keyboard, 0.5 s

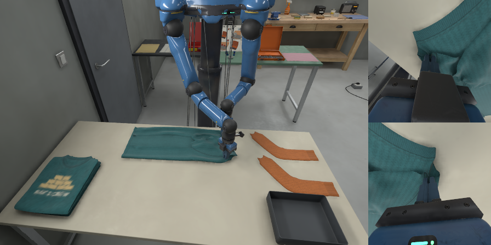R 219 883 799, 2 100 -1, 58 -2 -81, 4. L 234 884 994, 0 100 -1, -78 -1 -63, 5. Base. Camera 907, -2 62 79, 100 3 0

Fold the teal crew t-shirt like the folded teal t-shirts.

R> a9 r26 w1 k2 q11 l3 z2 L> a8 r27 k2 e10
